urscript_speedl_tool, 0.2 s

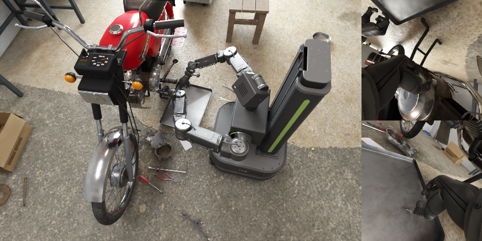R -75 1452 1060, 4 98 -19, -86 -7 -50, 9, tips 15 24 90, 15 55 91, 5 36 62, -8 33 56, -18 33 50. L -249 1271 920, -98 -5 20, -12 -64 -76, 14, tips 13 -20 105, 13 -58 106, 5 -36 62, -8 -34 55, -18 -33 50. Base. Camera 1551, -7 88 47, 100 7 0

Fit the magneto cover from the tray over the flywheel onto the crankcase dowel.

speedl(in_tool([-0.014, -0.003, 0.146, 0.19, -0.10, -0.18]), a=5) # right
rq_move(228) # right
set_thumb([0.000, 0.000, 0.000]) # right
set_index([0.000, 0.000, 0.000]) # right
set_middle([0.000, 0.000, 0.000]) # right
set_ring([0.000, 0.000, 0.000]) # right
set_little([0.000, 0.000, 0.000]) # right
speedl(in_tool([0.000, 0.000, 0.000, 0.00, 0.00, 0.00]), a=5) # left
rq_move(212) # left
set_thumb([0.000, 0.000, 0.000]) # left
set_index([0.000, 0.000, 0.000]) # left
set_middle([0.000, 0.000, 0.000]) # left
set_ring([0.000, 0.000, 0.000]) # left
set_little([0.000, 0.000, 0.000]) # left
set_base([0.000, 0.000, 0.00])
